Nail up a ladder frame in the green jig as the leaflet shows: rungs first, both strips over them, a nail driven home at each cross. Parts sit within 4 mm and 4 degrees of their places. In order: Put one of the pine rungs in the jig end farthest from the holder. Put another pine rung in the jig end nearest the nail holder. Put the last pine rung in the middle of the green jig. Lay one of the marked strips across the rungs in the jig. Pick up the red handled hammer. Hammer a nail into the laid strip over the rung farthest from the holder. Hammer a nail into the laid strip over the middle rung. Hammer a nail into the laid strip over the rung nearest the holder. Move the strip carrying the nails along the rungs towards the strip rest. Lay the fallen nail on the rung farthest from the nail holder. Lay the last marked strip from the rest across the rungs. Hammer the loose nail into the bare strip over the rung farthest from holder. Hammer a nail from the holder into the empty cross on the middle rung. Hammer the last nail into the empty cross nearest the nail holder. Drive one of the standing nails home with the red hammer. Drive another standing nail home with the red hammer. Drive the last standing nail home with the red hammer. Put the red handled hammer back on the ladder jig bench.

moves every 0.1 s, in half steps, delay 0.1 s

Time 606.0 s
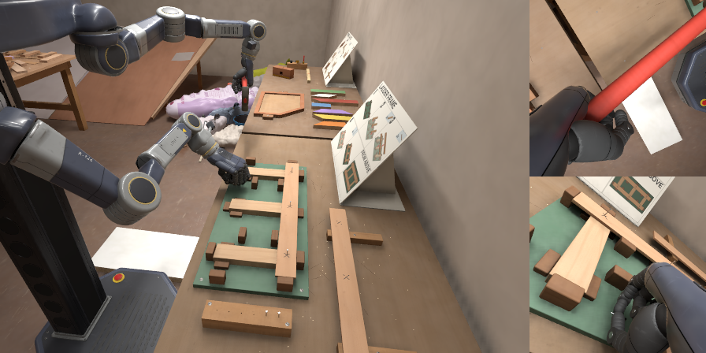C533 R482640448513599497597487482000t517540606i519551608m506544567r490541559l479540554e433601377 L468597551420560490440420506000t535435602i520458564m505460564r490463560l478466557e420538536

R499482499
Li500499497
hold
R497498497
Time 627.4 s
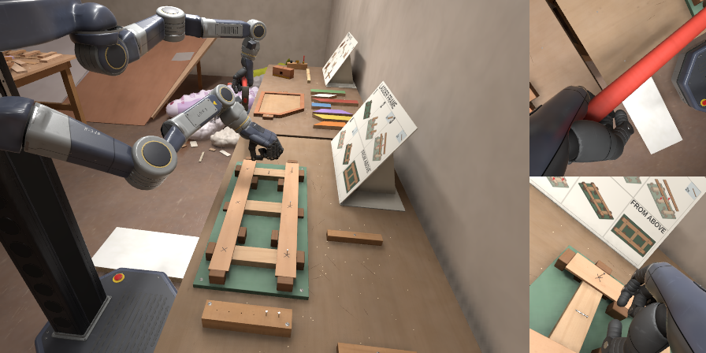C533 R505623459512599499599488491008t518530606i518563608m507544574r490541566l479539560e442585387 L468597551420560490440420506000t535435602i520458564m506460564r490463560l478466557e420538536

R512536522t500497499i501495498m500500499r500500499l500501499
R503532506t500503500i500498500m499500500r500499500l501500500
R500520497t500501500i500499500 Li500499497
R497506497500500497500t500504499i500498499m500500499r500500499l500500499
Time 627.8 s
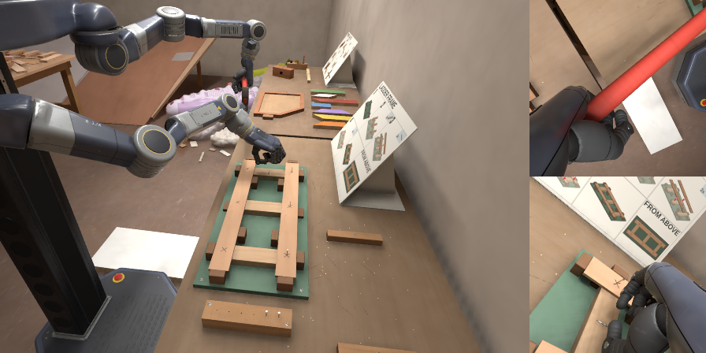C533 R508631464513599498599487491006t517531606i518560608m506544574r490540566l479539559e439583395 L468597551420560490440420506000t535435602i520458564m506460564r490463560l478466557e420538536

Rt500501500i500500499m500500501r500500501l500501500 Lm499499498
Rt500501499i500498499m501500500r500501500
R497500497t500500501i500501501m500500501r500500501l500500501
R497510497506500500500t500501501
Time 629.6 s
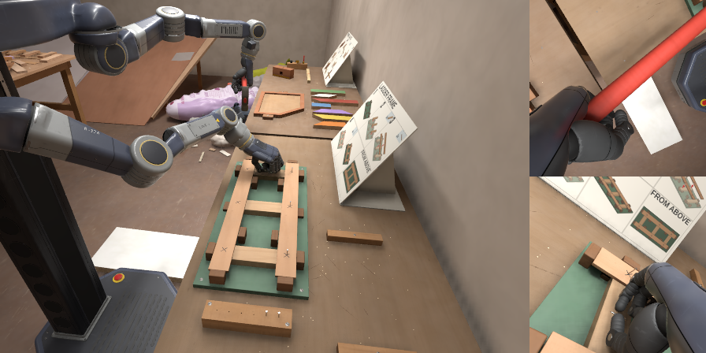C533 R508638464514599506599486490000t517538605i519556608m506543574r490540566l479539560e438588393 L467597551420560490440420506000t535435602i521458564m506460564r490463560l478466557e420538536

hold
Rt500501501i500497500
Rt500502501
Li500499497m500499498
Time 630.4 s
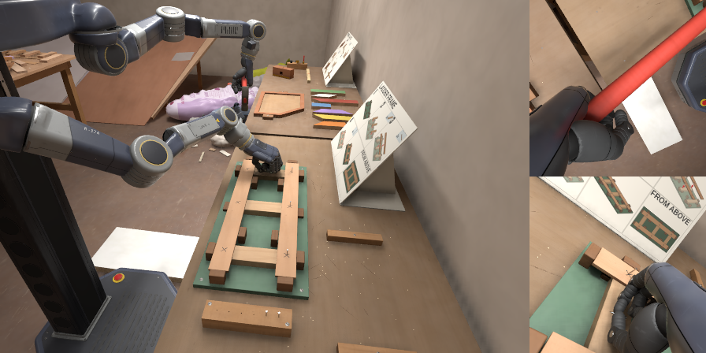C533 R508638464515599506599486490000t517540606i519552608m506543574r490540566l479539559e438588393 L467597551420560490440420506000t535435602i521458564m505460564r490463560l478466557e420538536

Rt501503499m500500497r500500497 Lm501499498
Rt501503500m500500497r500500497l501501498
Rm500500497l500500498
Rt501505499i501494497m500500497r500500497l500500498 Lm500499498
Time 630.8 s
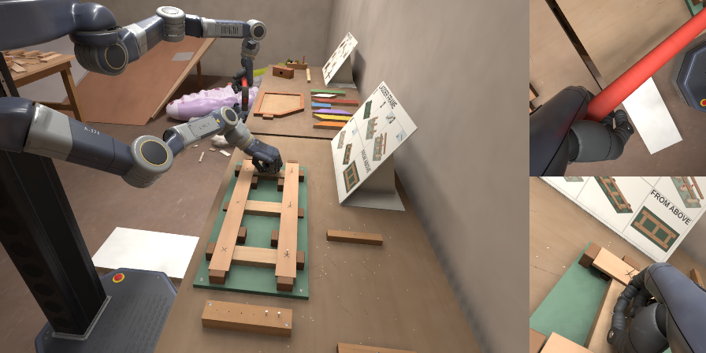C533 R508638464515599506599486490000t517540605i519551607m506544570r491540562l479540556e438588393 L468597551420560490440420506000t535435602i521458564m506460564r490463560l478466557e420538536

R498500496m500500497r500500497l500500498
R498496496t501505498m500500497l500501498
R498490496t501504498i501495497m500500497r499501498l500501498
R497482497t501503499i501496498m500501498l500501499
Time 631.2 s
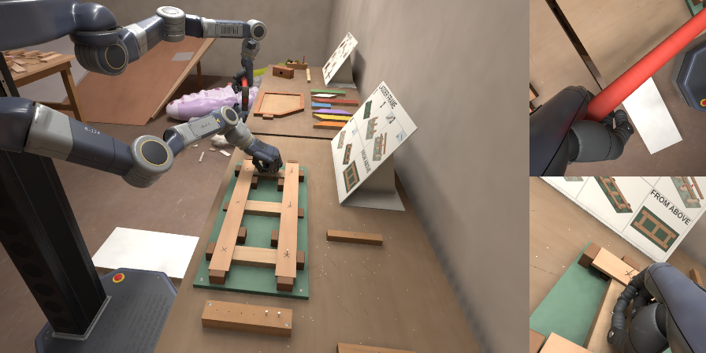C533 R508638464514599506599486490000t517540605i519551608m507544566r491540559l479540553e438588393 L468597551420560490440420506000t535435602i521458564m506460564r490463560l478466557e420538536

R496474499m500501500r499502500
R497470497m500500501r500501501l500500501 Lm499499498l500493490
R497466497m500500502
R497468497r500500501
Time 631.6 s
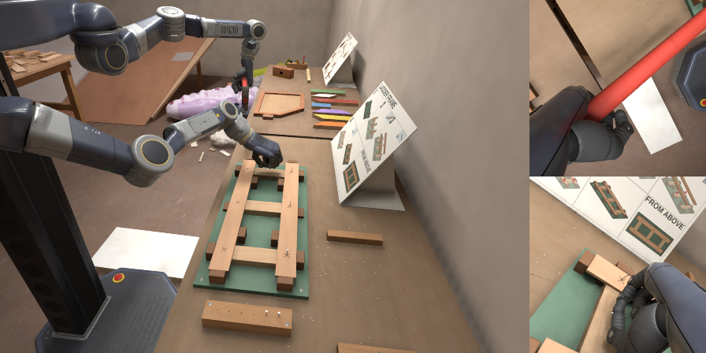C533 R508633464514599506599486490000t517540606i520551608m507544565r490542558l478541553e439587392 L468597551420560490440420506000t535435602i521458564m505460564r490463560l478466557e420538536

R499472499m500500501
R499482499l501500501 Lm500499498
R497492497
hold
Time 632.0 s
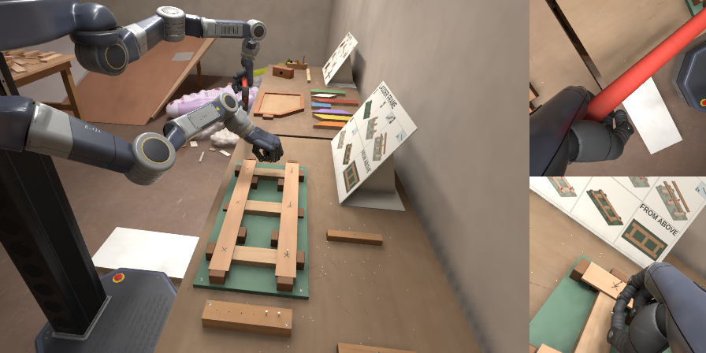C533 R508628464514599506599486490000t517540606i520551608m507544567r490541559l479541554e440585392 L468597551420560490440420506000t535435602i521458564m505460564r490463560l478466557e420538536

hold
R497476497
R496456499499498499500e511482500
R492460500493492493500e511484497 Li500498497
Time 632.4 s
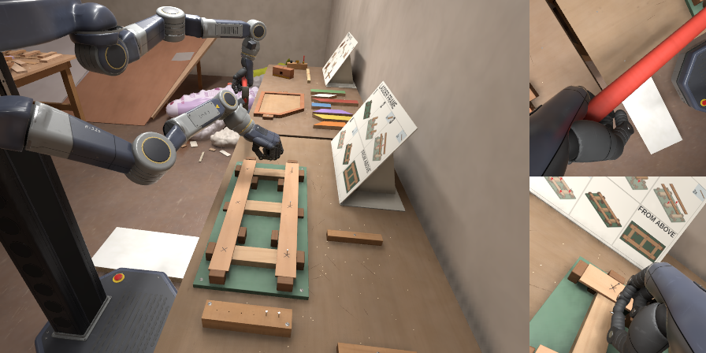C533 R508625464514599506599486490000t517540606i520551608m507544567r490542559l479541554e440585391 L468597551420560490440420506000t535435602i521458564m505460564r490463560l478466557e420538536

R487474499488484489500 Lm501499498
R484486499486480486500
R484492499484480485500
R484494499484480485500 Lm500499498
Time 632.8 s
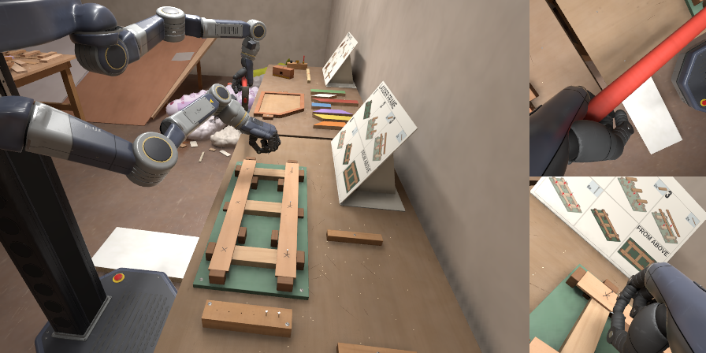C533 R506620464523597498597477504000t517540606i520551608m507544567r490542559l479541554e442584389 L468597551420560490440420506000t535435602i520458564m506460564r490463560l478466557e420538536

R484496499484480485500
R484496499486480486500
R484496499486480486500
R484496499484480485500
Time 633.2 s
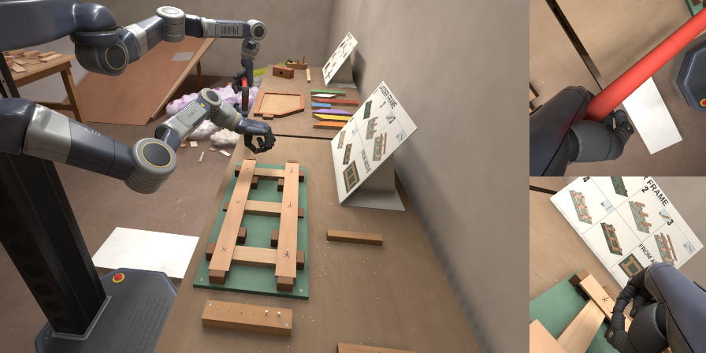C533 R503619464534594491592468522000t517540606i520551608m507544567r490542559l479541554e442586386 L468597551420560490440420506000t535435602i520458564m506460564r490463560l478466557e420538536

R484496499484480485500
R484496499486480486500
R484496499486480486500 Lm499499498l499494490
R484494499484478485500
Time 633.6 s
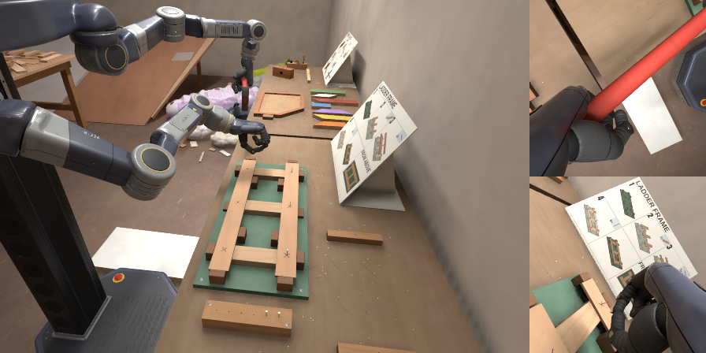C533 R501618464546588486584462540000t517540606i520551608m507544567r490542559l479541554e442588382 L468597551420560490440420506000t535435602i520458564m506460564r490463560l478466557e420538536

R486496497484478485500
R484496496487480485500e507496481 Lm500499498l500493490
R484496496486480486500
R484496499484480485500
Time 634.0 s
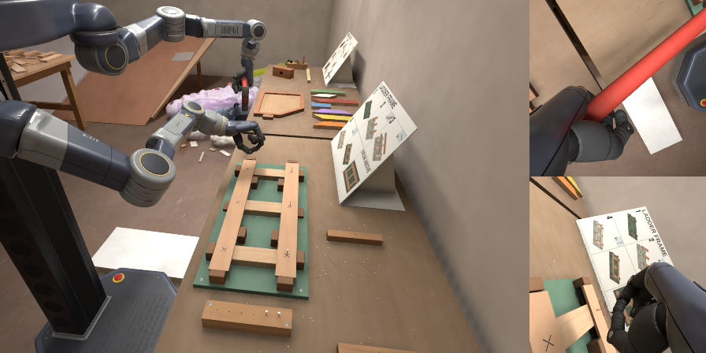C533 R498617464558580485571459557000t517540606i520551608m507544567r490542559l479541554e443588378 L468597551420560490440420506000t535435602i520458564m505460564r490463560l478466557e420538536

R484498499484480485500 L497496494i501499497
R483500498486480486500 L498496476493500499500
R486500495486480486500 L499498452490498499500
R486502497484480485500 L501500429486496497500
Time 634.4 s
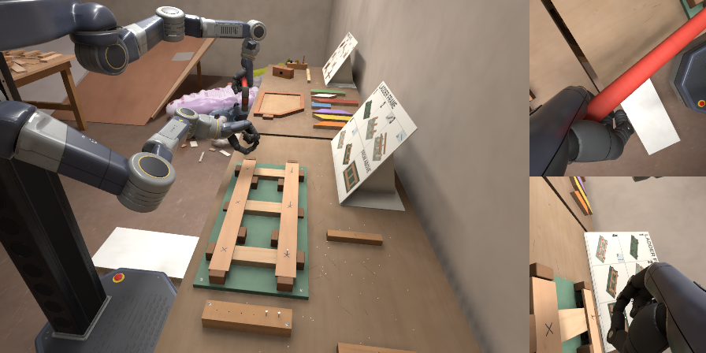C533 R496617464569571485557460572000t517540606i520551608m507544567r490542559l479541554e444588374 L468597548420559489440420507000t535435602i521458564m505460564r490463560l478466557e420538536

R486504497484480485500 L504500415483496498500e490510504
R484504496486478486500 L504500409483496498500e494506503
R486504495486480486500 L504500409483494500500i500498497
R487504496484480485500 L502500408483494500500m501499498
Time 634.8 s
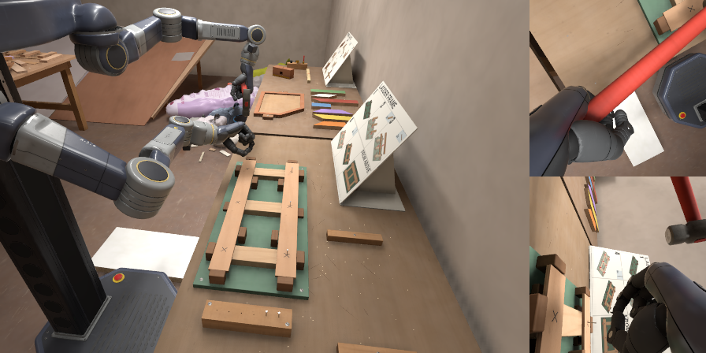C533 R493618464578561489540464585000t517540606i520551608m507544567r490542559l479541554e445588369 L468598530420557481440421513000t535435602i521458564m505460564r490463560l478466557e417539537

R484504499484480485500e508486483 L504502407482496499500e500518503
R486502497486480486500e508484483 L502502414483496498500e503516500
R484504496486480486500e507488481 L502500422484496499500i500499498m500499498e504516498
R486504495484480485500e507488481 L501498441487496499500
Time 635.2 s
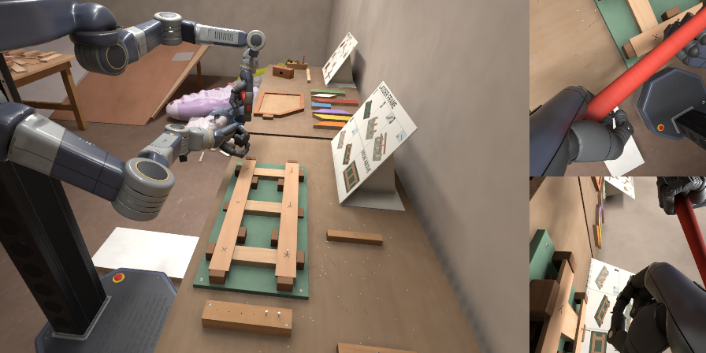C533 R491618464586551495522472593000t517540606i520551608m507544567r490542559l479541554e446585365 L469599510420554473441422518000t535435602i521458564m506460564r490463560l478466557e417541538

R487504496484478485500e508486483 L502498460490496496500
R487504496486480486500e508484483 L500498480
R487504496486480486500e508484486
R487502496484480485500e508482486
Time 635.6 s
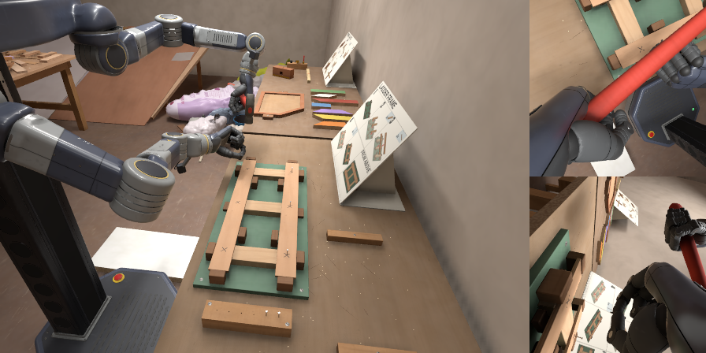C533 R488619464591541504504482598000t517540606i520551608m507544567r490542559l479541554e448583361 L470599503421553470440422520000t535435602i521458564m506460564r490463560l478466557e418543537

R487504496484480485500e508482486 L499496499496500499500m499499498
R487504496486480486500e508480488 Li499498497
R489508497487480485500e505484489
R497520500493486485500e497506494
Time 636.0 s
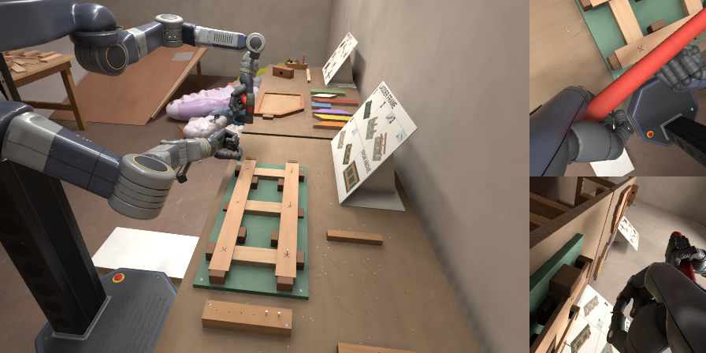C533 R486620464594532514487494599000t517540606i520551608m507544567r490542559l479541554e449579358 L470599503421552469441422520000t535435602i520458564m505460564r490463560l478466557e418543537

R507534504500492486500e487530502
R511540505505496489500e480540506
R511536505508498491500 Li501499497m500499498
R511532505507500493500
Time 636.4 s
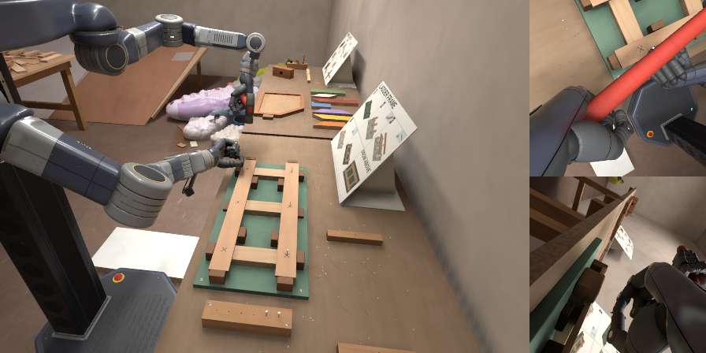C533 R488627465596522519481496598000t517540606i520551608m507544567r490542559l479541554e447583358 L470599503421552469441422520000t535435602i520458564m505460564r490463560l478466557e418543537

R510528504507502493500
R504516501 Lm501499498r500493491
R499504499
hold
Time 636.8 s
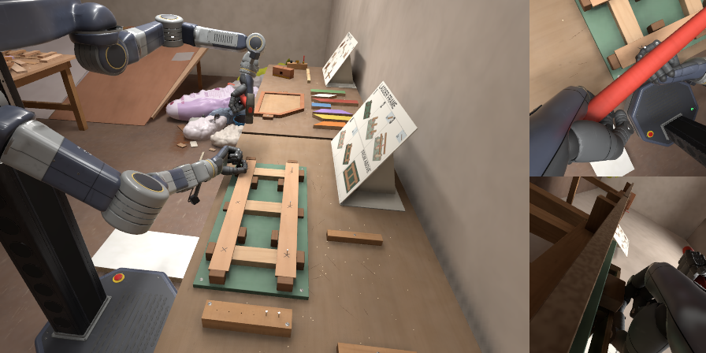C533 R490632466597518519482493598000t517540606i520551608m507544567r490542559l479541554e444589360 L470599503421552469441422520000t535435602i521458564m506460564r491463560l478466557e418543537

Lr499493492
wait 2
R499498499504500498500 Lm499499498
R500496500508500497500
R500496500508500497500
R500496500507500496500
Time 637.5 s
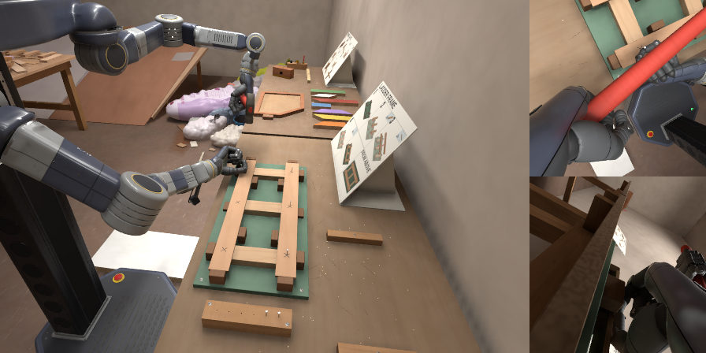C533 R490632467597516520482490598000t517540606i520551608m507544567r490542559l479541554e443590360 L470599503421552469441422520000t535435602i521458564m505460564r490463560l478466557e418543537

R500500500
R499502499
R497502497 Li500498497
R497502497
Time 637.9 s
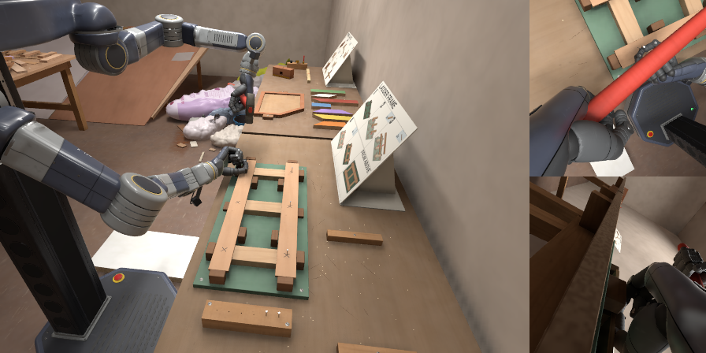C533 R491632467597514520481488597000t517540606i520551608m507544567r490542559l479541554e443591361 L470599503421552469441422520000t535435602i521458564m505460564r490463560l478466557e418543537

hold
R499502499 Lm501498499
Lr499493493
hold
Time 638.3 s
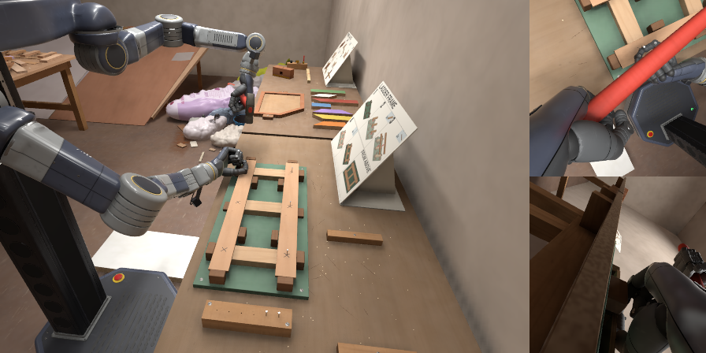C533 R491633467597514520481488597000t517540606i520551608m507544567r490542559l479541554e442591361 L470599503421552469441422520000t535435602i521458564m505460564r490463560l478466557e418543537

R497502497 Lm500499498
hold
hold
hold
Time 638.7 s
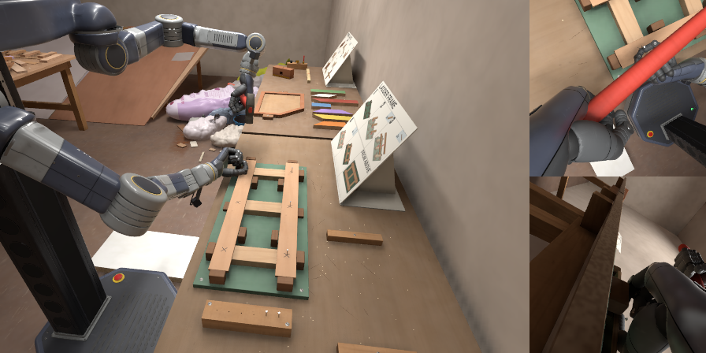C533 R491633467597514520481488597000t517540606i520551608m507544567r490542559l479541554e442591361 L470599503421552469441422520000t535435602i521458564m506459564r490463560l478466557e418543537

hold
Lm499499498
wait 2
L479622522541490492500r499493492e485524507
L464732543579482487500e492540506
R499502499 L483590517528494494500m500499498e492514503
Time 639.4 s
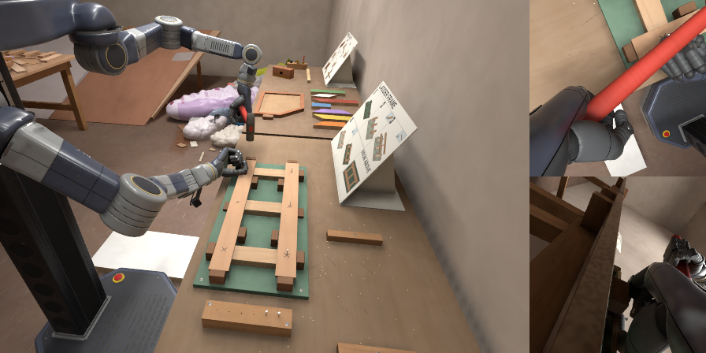C533 R491633467597514520481488597000t517540606i520551608m507544567r490542559l479541554e442592361 L467618507423560478438421500000t535435602i521458564m505459564r490463560l478466557e417545538

L523352473449510501500e501478499
Rt501504498 L527308465436514503500i501499497m501500498e507472496
L512398478463510498500
hold
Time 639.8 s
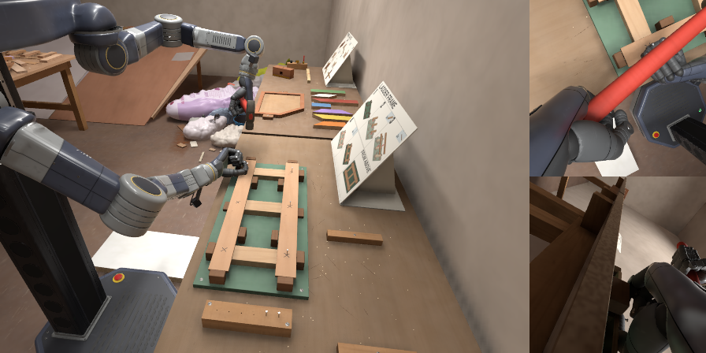C533 R491633467597514520481488597000t517540606i520551608m507544567r490542559l479541554e442592361 L470600503422554470439423519000t535435602i521458564m505460564r490463560l478466557e418543538

L499496499i500499497
R499500499 Lm500499498
hold
hold
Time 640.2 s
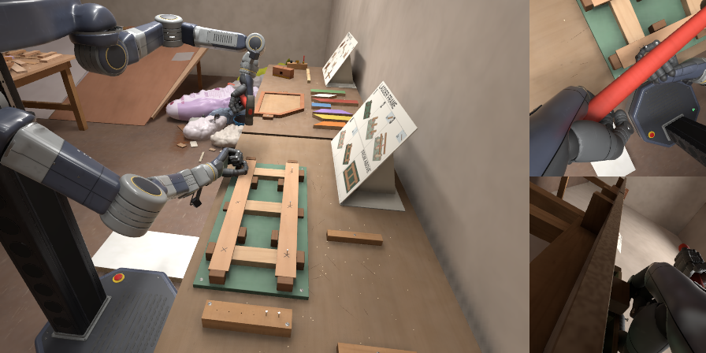C533 R491633467597514520481488598000t517540606i520551608m507544567r490542559l479541554e442592361 L470599503421553469440422520000t535435602i521458564m506460564r490463560l478466557e418543537

L498498493r499493493
L494498486496498499500
L494498486
Li500500496
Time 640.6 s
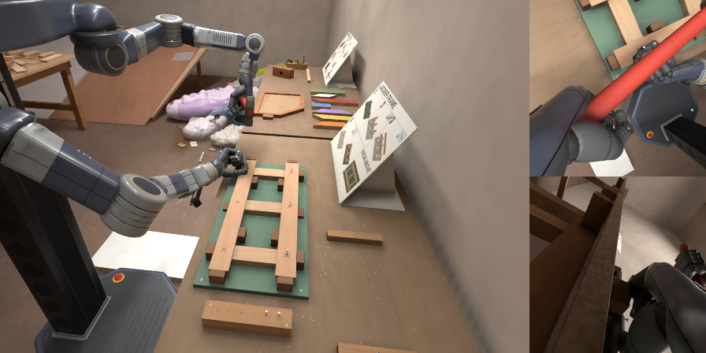C533 R491633467597514520481488598000t517540606i520551608m507544567r490542559l479541554e442592361 L469599501421552469441422520000t535435602i521458564m506460564r490463560l478466557e418543537

hold
hold
L484622529539490491500e482518507
L469730556579482484500e487536507
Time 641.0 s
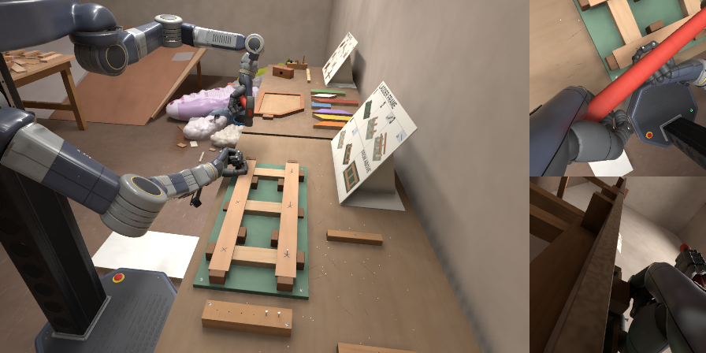C533 R491633467597514520481488597000t517540606i520551608m507544567r490542559l479541554e442592361 L469603502422555470439422516000t535435602i521458563m506460564r490463560l478466557e418543538

L484588523528494494500i499499497m499499498e492514503
L518354461448510503500e501480499
Rt502505497e503498503 L522310451435514504500r499493492e506476497
Rl500500499 L511398471463510498500i500499497
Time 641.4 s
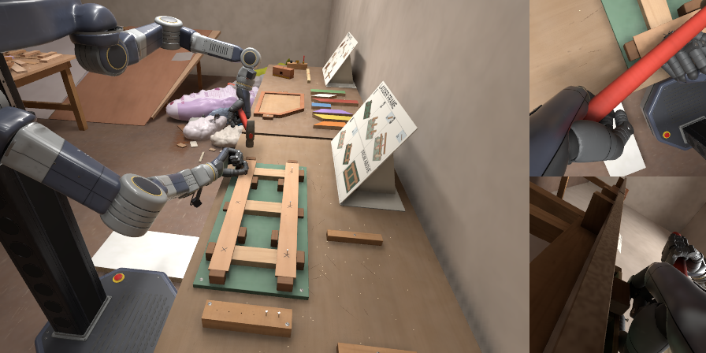C533 R491633467597514520482488598000t517539606i520551608m507544567r490542559l479541554e442592361 L469606503423556471439422512000t535435602i520458563m505460564r490463560l478466557e417545538

Rm500500499r500500499 L501474493m500498498
hold
Rr500501499
hold
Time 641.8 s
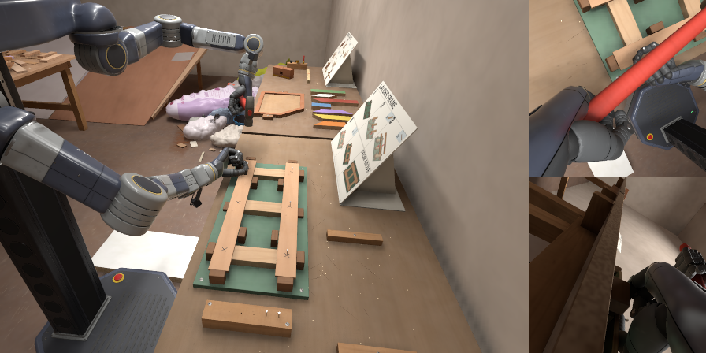C533 R491633467597514520482488598000t517539606i520551608m507544566r490542559l478541553e443591361 L469600501422553468439423520000t535435602i520458564m505460564r490463560l478466557e417543538

Lm501499498
R499498499497500500500 L497504503i501498497
R497498500496500499500 L499514510
R497498500494500497500 L499518513496498496500
R499498499493498499500 L499514510
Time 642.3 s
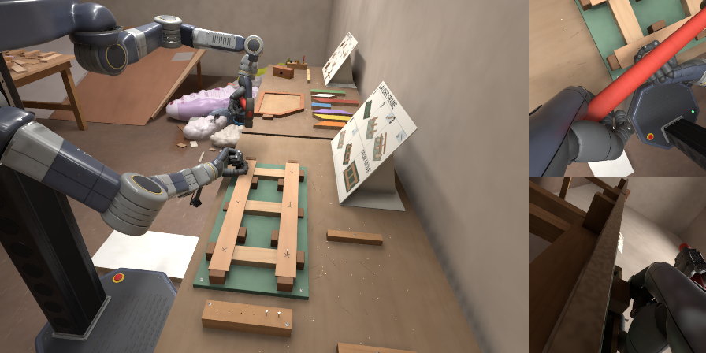C533 R491633467597514520482490598000t517539606i520551608m507544566r490542558l478541553e443591361 L469602502422553468440423520000t535435602i521458564m506460564r490463560l478466557e417544538

R497500497 L500508506i500499497
R497502497m500500499 Lm500499498
Ri500497498r500500499l500500499
hold
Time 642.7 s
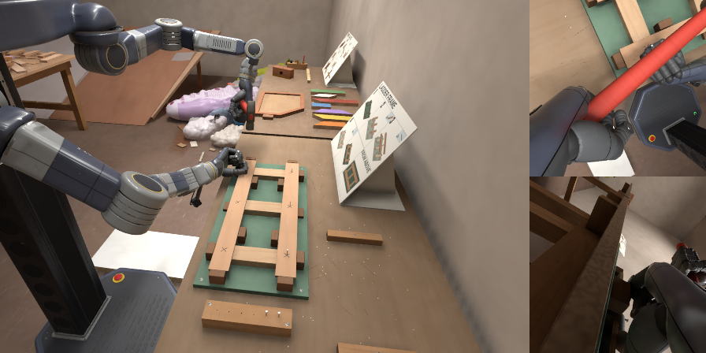C533 R491633467597514520481493598000t517539606i520551608m507544565r490542558l478541553e443590361 L469604504422554467439423519000t535435602i521458564m506460564r490463560l478466557e417546538

hold
Ri501496498 L479608519547492495500e492502503
L467682532579486490500m499499498e499508501
L489536506513498495500e493502502
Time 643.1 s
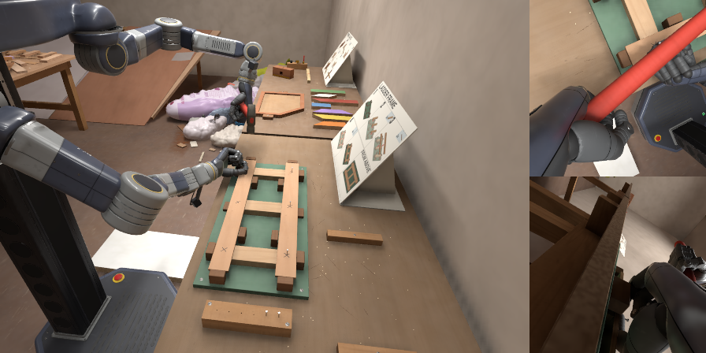C533 R491633467597514520481493598000t517540606i519551608m507544565r490542557l478541552e443590361 L468614506424559474438422506000t535435602i521458563m506460564r490463560l478466557e417546538

Rt501504498m500500501r500500501l501500501 L523356473436510500500e493494502
L521360475439510500500m500499498e497496500
L505444491473506496500i500499496
hold
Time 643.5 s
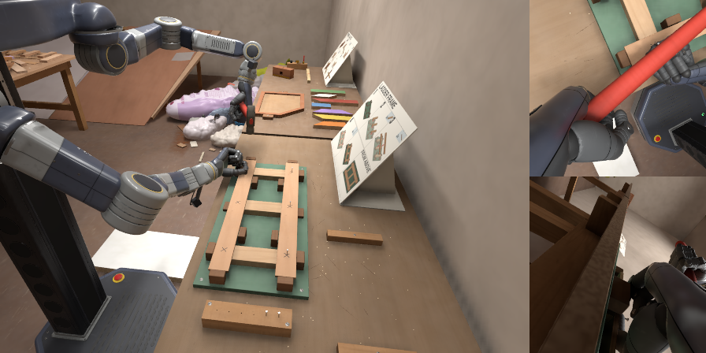C533 R491633467597514520481493598000t517540606i520551608m507544566r490542558l479541553e443590361 L469605504423555468438424518000t535435602i521458564m505460564r490463560l478466557e416545538

L499496499r500493492l500493491
hold
Lm501499498
Lr499493492
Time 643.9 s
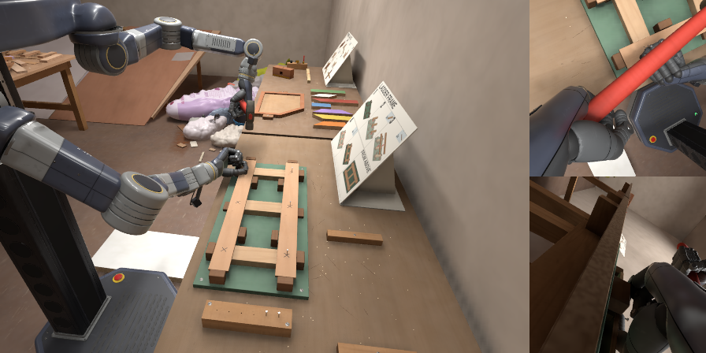C533 R491633467597514520481493598000t517540606i520551608m507544566r490542558l479541553e443590361 L469604504423554467438424520000t535435602i521458564m505460564r491463560l478466557e416545538

L499496499496500499500
L499492501
L500488503493500499500m500499498l499493491
Li499499496
hold
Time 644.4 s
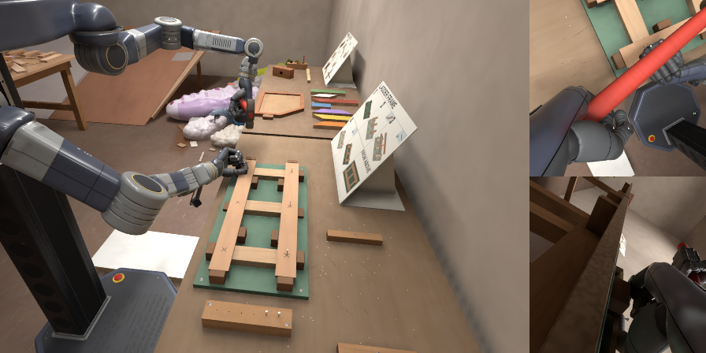C533 R491633467597514520481493598000t517540606i520551608m507544566r490542558l479541553e443590361 L469603504422553467439424520000t535435602i521458564m506460564r490463560l478466557e417545538

hold
L482608513547492495500e492504503
L469682523579486490500i500499496e496506502
L489536503514500494500e492506503
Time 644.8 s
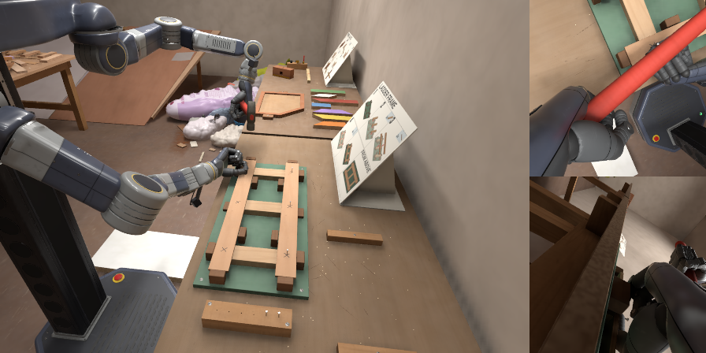C533 R491633467597514520481493598000t517540606i520551608m507544566r490542558l479541553e443590361 L469613506424559473438422508000t535435602i520458563m506460564r490463560l478466558e417545538

L522354480436512500500m499499498l500493490e493496502
Rt501505498 L521358481438510499500e500496500
Rm500500499r500500499 L505444491i501499496e500504500
L499490499i501499497e500504500
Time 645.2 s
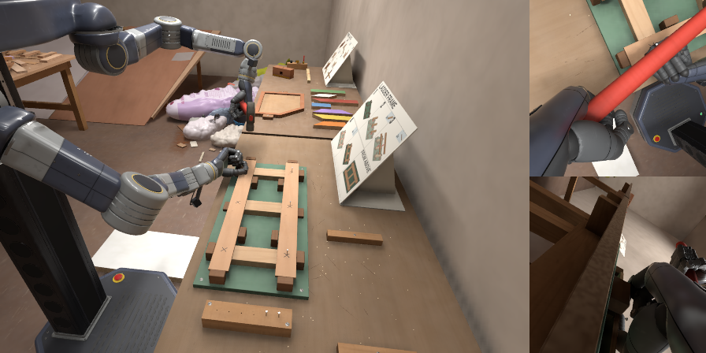C533 R491633467597514520481493598000t517540606i520551608m507544566r490542558l479541553e443590361 L470604505423555468438424519000t535435602i520458563m505460564r490463560l478466557e416545538

Rl500500499 L499496499496500499500m500499498
L499500499
L486576509531494496500
L469676523578486494500e507508498
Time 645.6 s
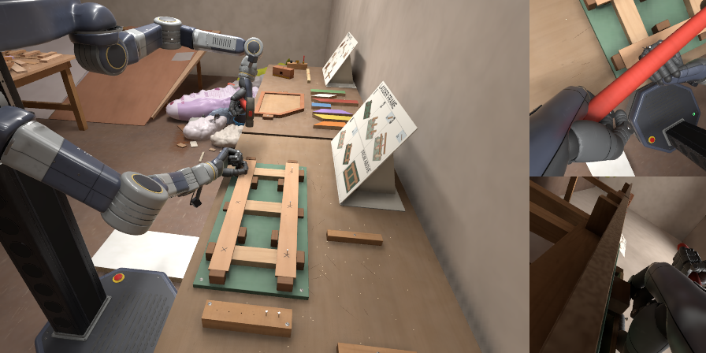C533 R491633467597514520481493598000t517540606i520551609m507544565r490542558l478541552e443590361 L469603505423554467438424521000t535435602i521458564m505460564r490463560l478466557e416545538

L482584510537494496500e504498498
L517386483450508500500m501499498r499493492e500494500
Ri501495497 L525342480432510502500e497496500
Rt502506497 L511418488462508497500i500499496e504500498
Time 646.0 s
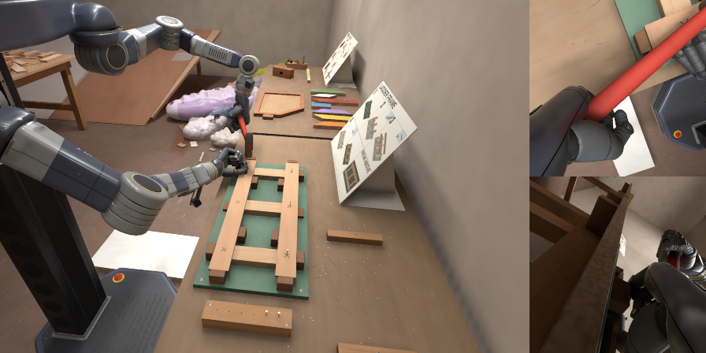C533 R491633467597514520481493598000t517540606i520551609m507544565r490542558l478541552e443591361 L468613506423558473439421507000t535435602i521458564m505460564r490463560l478466557e417545538

Rm500501499r500501499 L498482496e500504500
R499502499t501506497i500494497l500501499
Ri500494496
Rm500500499 Li499499497l499494490
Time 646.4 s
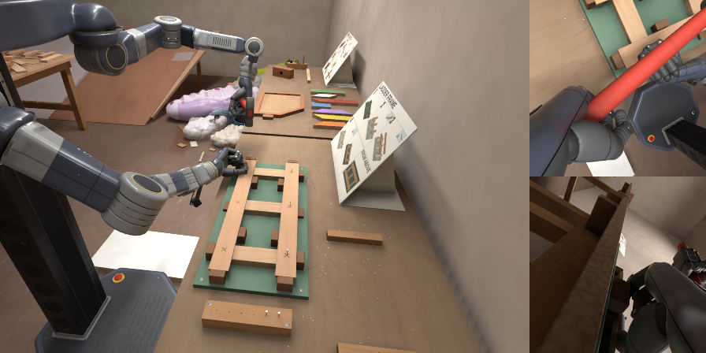C533 R491633467597514520481493598000t517540606i520551609m507545564r490543557l478541552e443591361 L469603505422553467439424521000t535435602i521458564m506460564r490463560l478466557e417544538

Rr499500499 L499504499500498497500m499498498
L486588512537492496500
L469680523576486493500e503514500
L485570507528494494500i500499497e496500502
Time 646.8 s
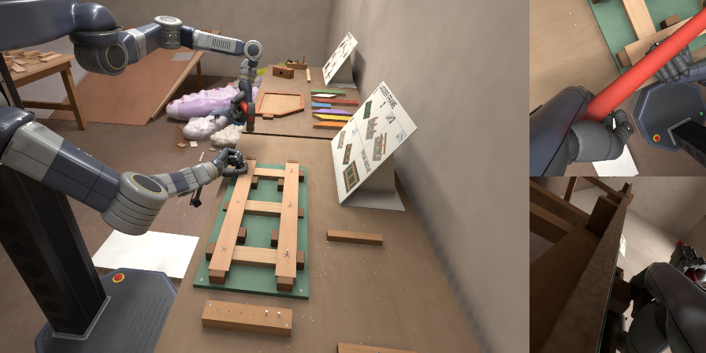C533 R491634467597514520481493598000t516540606i519551609m507545563r490543556l478542551e443591361 L469611506423558472438422510000t535435602i520458564m505460564r490463560l478466557e417545538

L519376480446508498500m500499498e496492502
L525348480435510499500i501499496e500494500
L508428488466508498500l500493490
hold
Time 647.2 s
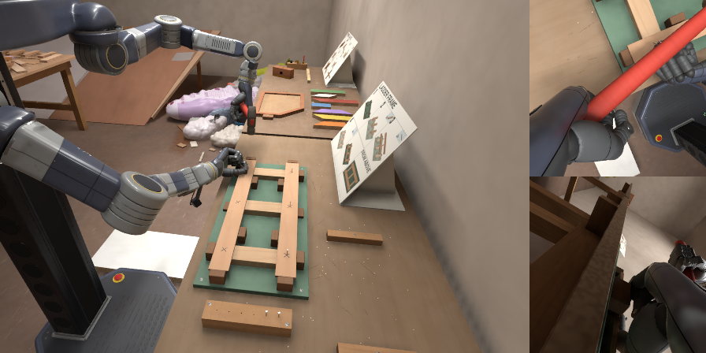C533 R491634467597514520481493598000t517540606i519551608m507545563r489543556l478542551e443590361 L470605505423555468438424517000t535435602i520458564m505460564r490463560l478466557e417544538

L499496499496500499500
hold
Lr499493493
L494514500506498497500m501499498
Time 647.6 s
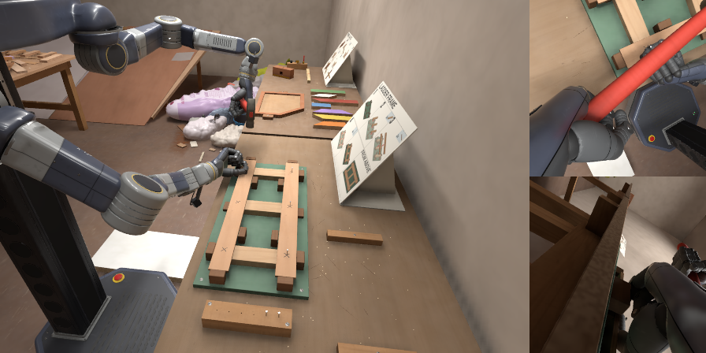C533 R491634467597514520481493598000t516540606i519551608m507545563r489543556l478542551e443591361 L470603505422554467439424520000t535435602i521458564m505460564r490463560l478466557e417544538

L480610512547490495500e492504503
L469672521573488490500i500499497e503510500
L492530503511500494500l500493491e496502502
L524356478436510500500m500499498e493494502
